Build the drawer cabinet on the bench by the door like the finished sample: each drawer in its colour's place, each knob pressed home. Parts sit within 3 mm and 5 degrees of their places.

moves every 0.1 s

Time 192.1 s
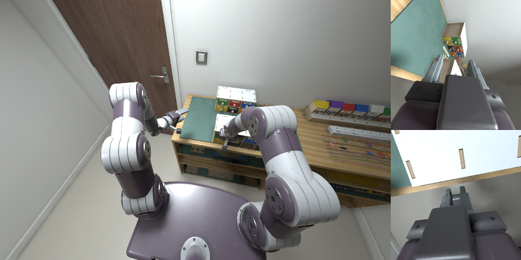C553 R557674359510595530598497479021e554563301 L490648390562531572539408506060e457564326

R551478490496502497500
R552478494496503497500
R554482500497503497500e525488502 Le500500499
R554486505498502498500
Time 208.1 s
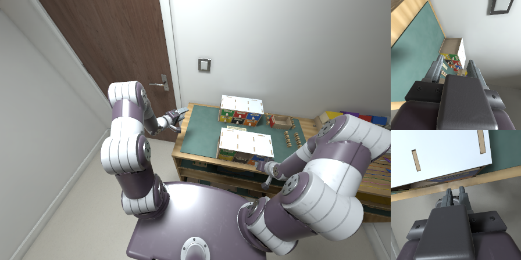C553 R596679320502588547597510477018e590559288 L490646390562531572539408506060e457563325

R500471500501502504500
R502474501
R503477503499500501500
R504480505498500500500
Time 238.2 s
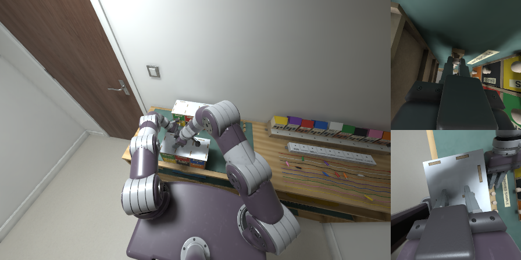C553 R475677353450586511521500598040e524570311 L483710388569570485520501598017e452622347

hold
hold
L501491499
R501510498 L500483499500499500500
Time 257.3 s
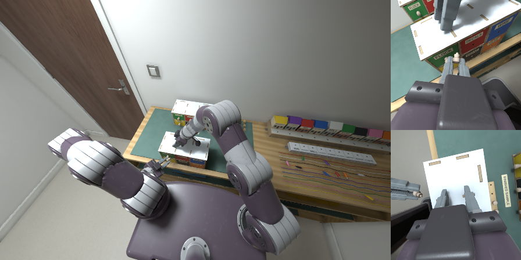C553 R475676354449586511521500598040e524570312 L466683327547553571571525434017e407594304

L500536493476477482500
L494537499477475483500
L488536505479472483500
L485533509482472485500
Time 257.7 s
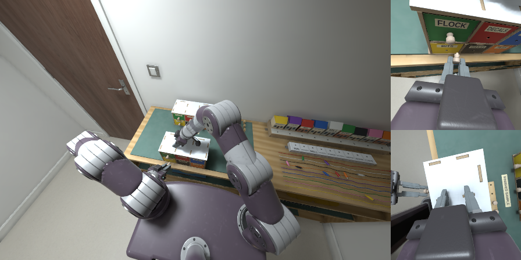C553 R475676354449586511521500598040e524570312 L463699326538565566592484463017e408605310

L489520507490482491500
L495507503496493497500
hold
hold
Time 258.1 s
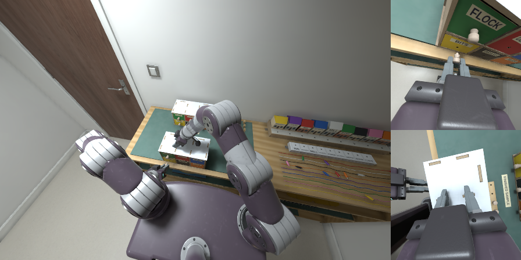C553 R475676354449585511521500598040e524570312 L460704328533568565594473480017e409608314

L503504505
L505509509
L506512511
L506511509
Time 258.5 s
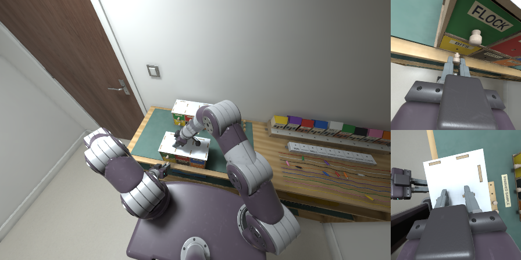C553 R475676354449586511521500598040e524570312 L461707331533568565594473480017e414611319

L504506506
hold
hold
hold
L500500501
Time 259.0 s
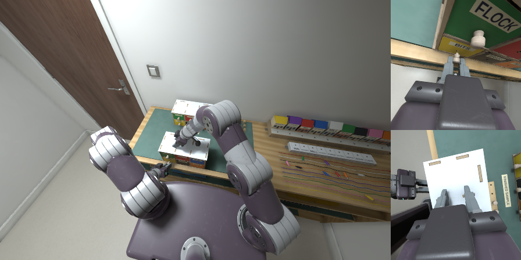C553 R475676354449586511521500598040e524570312 L462709332533568565594474480017e416612322

L501500503
L501500504
L501500504
L501500503
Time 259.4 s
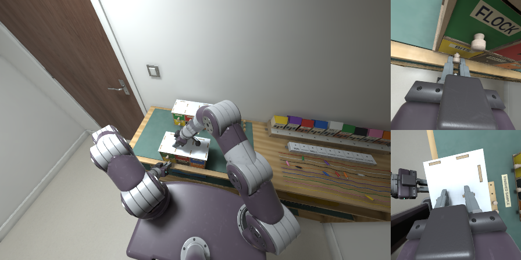C553 R475676354449586511521500598040e524570312 L462709333533568565594474480017e417612323

L501500503
L501500503
L501500503
L501499503
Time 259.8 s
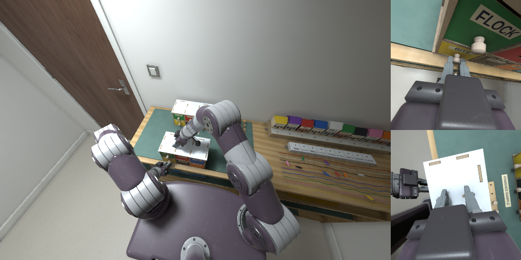C553 R475676354449586511521500598040e524570312 L462709334533568565594474480017e419612324

L501499503
L502500503
L502500504
L501500501
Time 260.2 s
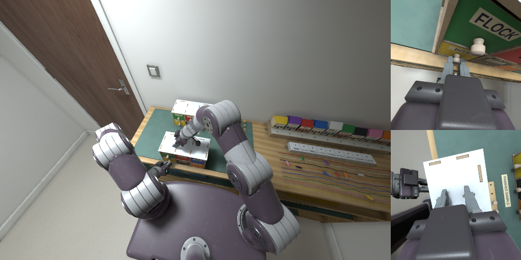C553 R475676354449586511521500598040e524570313 L463709335533569565594474481017e420611326

hold
hold
hold
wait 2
L501500501500500500511
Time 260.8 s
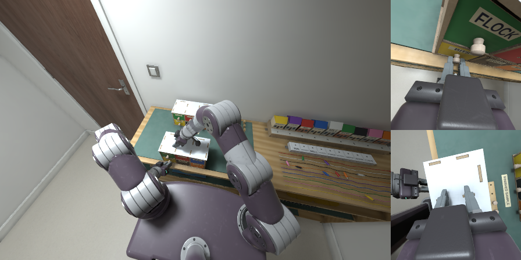C553 R475676354449586511521500598040e524570312 L463709335533568565594474480017e419612325

hold
hold
hold
L500500497
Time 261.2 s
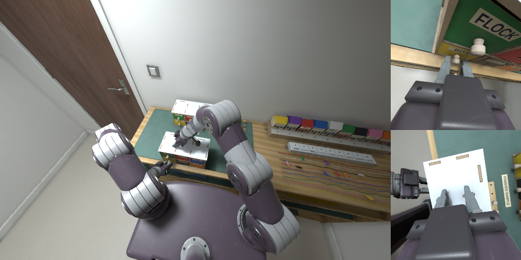C553 R475676354449586511521500598040e524570312 L463709335533568565594474480028e419612325

L498501488
L497501484
hold
hold
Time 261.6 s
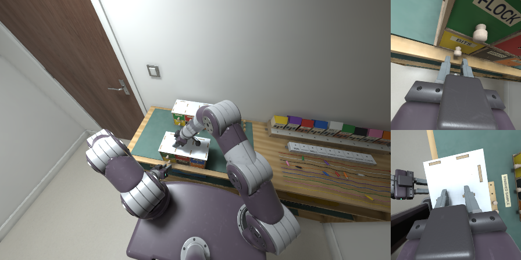C553 R475676354449586511521500598040e524570313 L462709330533568565594473480028e414613319

L501500501
L501500500500500500473
hold
hold
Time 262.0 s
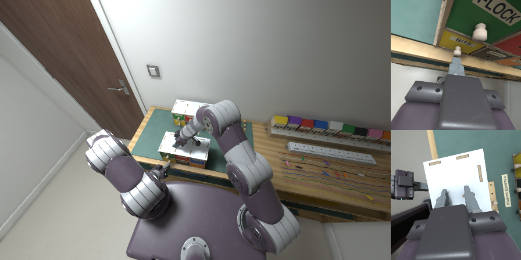C553 R475676354449585511521500598040e524570312 L462709330533568565594473480000e413614318

hold
L501500503
L502500506
L503499509
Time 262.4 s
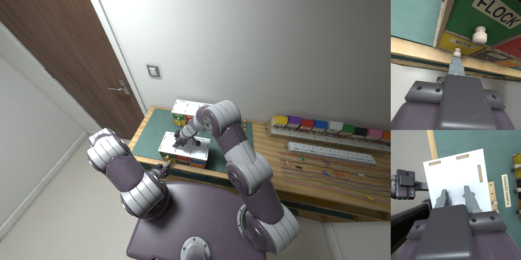C553 R475676354449585511521500598040e524570312 L462709331533568565594473480000e415613320

L503499510
L501499512
L501501512
R501514498 L499501508
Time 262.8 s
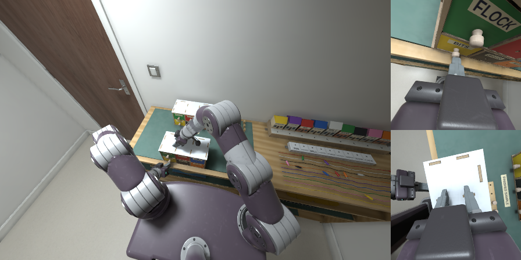C553 R475676355450586512521499598039e524570314 L463709333533569564594473480000e418612324

R501515498 L497502501
L497502496
L500501495
hold
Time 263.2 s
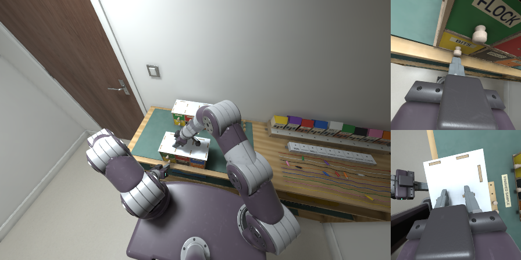C553 R475676354449585511521500598040e524570312 L462709330533568565594473480000e414613319

R502514498
hold
R501510498 L500500500
R501501498 L499500497
R503492497 L499496495501502502500
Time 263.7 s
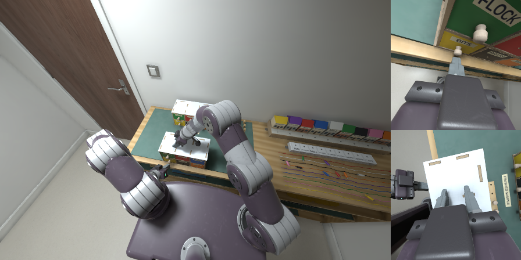C553 R476676353450586510521501598040e524570311 L462709329533568565594473480000e413613317

R507485497 L499487493504506505500
R517483495501499499500 L499474493508512510527
R533490491500499498500 L499460495513520515500
R545496489 L500452499518525519500
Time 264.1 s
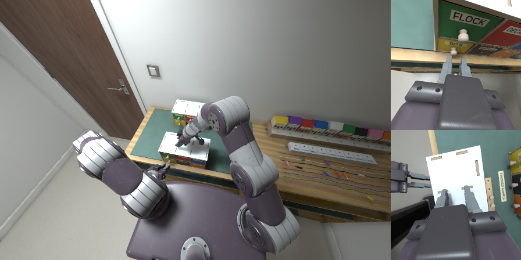C553 R483671351451587510520500598040e529563309 L461699327535566567592490462027e409604310

R550499488500499498500 L503452503520527519500
R544500490 L507455508522527518500
R525500494 L509459512523527517500
L511464514523527516500
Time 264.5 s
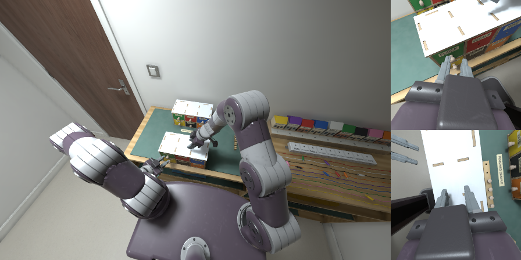C553 R498670348452587510520499598040e537559309 L463680330545556570569529433027e410587306

L513468516524528516500
L515473518524528515500
L516478521524528514500
L517482522524528514500
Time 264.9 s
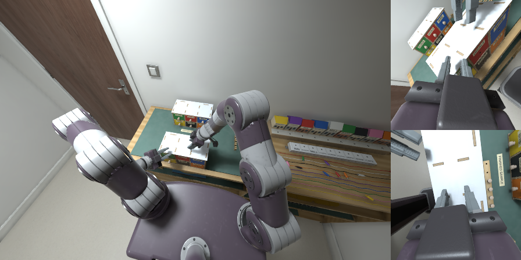C553 R499670348453588510520499598040e538559309 L468669338561544565529564429027e419577312

L518486522524527514500
L518490524524528514500
L518493524524528513500
L518495524525527513500
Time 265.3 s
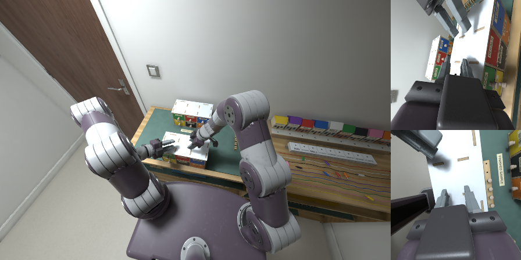C553 R499670348453588510520499598040e538559309 L475665348577539551489587452027e429574320

L519497525525527513500
L519499525525526512500
L519500525526526512500
L519502525526527512500
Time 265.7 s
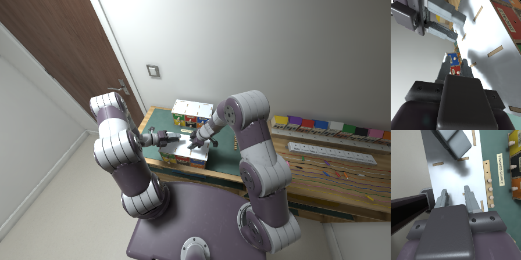C553 R499670347453588510520499598040e538559309 L483665359586538533461592496027e438575327

L520504525526527511500
L520507526526527511500
L519510525526526511500
L519514524526526511500
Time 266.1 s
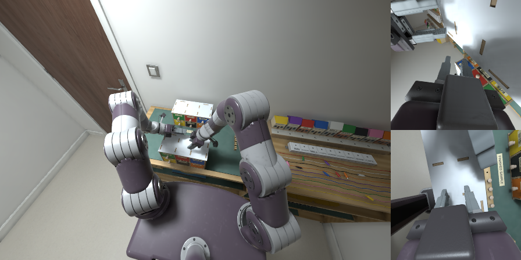C553 R498670347453588510520499598040e537559308 L490668369589544513455577546027e447579335

L518517523526526511500
L517521523525526511500
L517525522525527511500
L517530520526527510500
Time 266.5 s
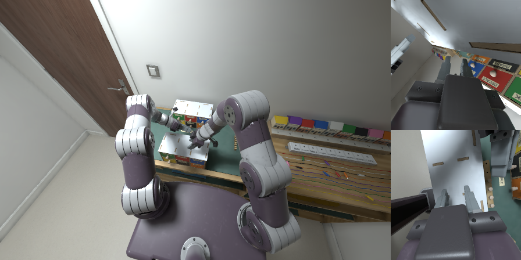C553 R498670347453588510520499598040e537559308 L497677379583556496472547584027e455588341

L516535516526528509500
L514541511526527508500
L512548505525528506500
L510544501521524505500
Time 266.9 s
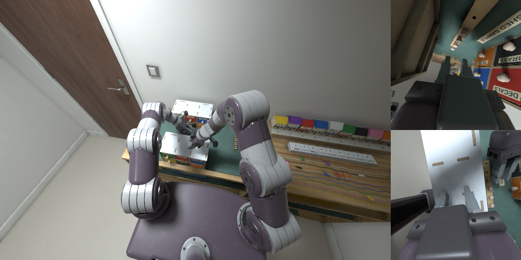C553 R498670347453588510520499598040e537559308 L502694385573567486508511599027e463603346

L506525499512513503500
L502507499
hold
hold
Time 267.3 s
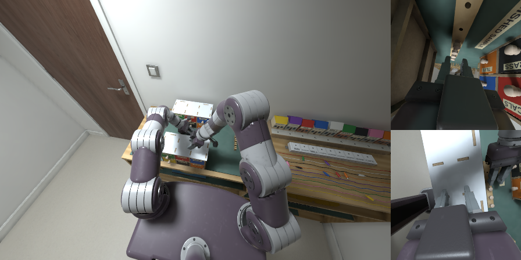C553 R498670347453588510520499598040e537559308 L504701385569571485520501598027e465609346

hold
hold
L502499498
hold
L501498498501500500500
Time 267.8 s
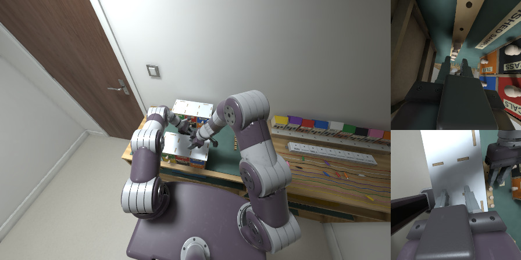C553 R498671347453588510520499598040e537559308 L504701385569571485520501598027e465608346

hold
hold
R501508499499500501500 L499510498
R501516500499500502500 L497520497
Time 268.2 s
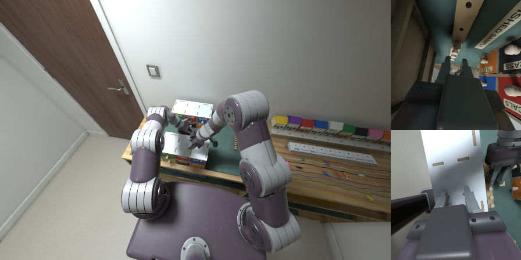C553 R498672347452587510519500598040e537560309 L504702385569571486520500598027e465609347

R500515500 L497520498
R500509500 L498514499
R501504498 L500507498
R502502498500500500500
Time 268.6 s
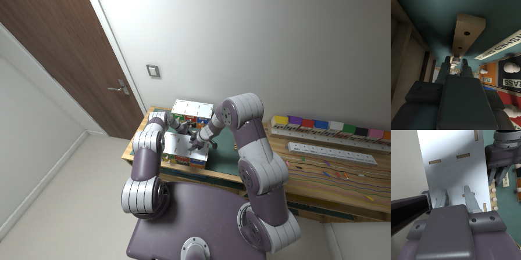C553 R498676348451587509520501598040e537564312 L503709384569571486520500598027e464616346

L501499499
L501499500500500500473
hold
hold
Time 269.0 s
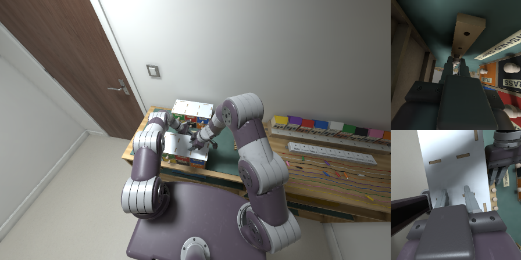C553 R498676348451586509520501598040e537564312 L503709384569571486520500598017e464616347

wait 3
R501503498
R501506498
R501508498
hold
R501508498500500499500 L500500499
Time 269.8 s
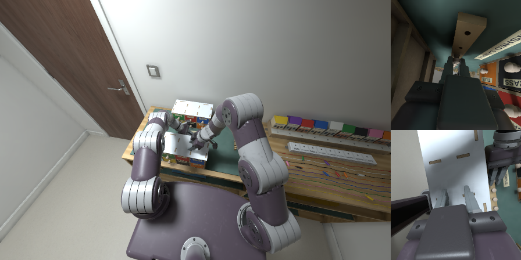C553 R498676348450586509520501598040e537564313 L503709385569571486520500598017e464616347

hold
hold
R501509498 L501492499
R501510498 L500483499499499500500
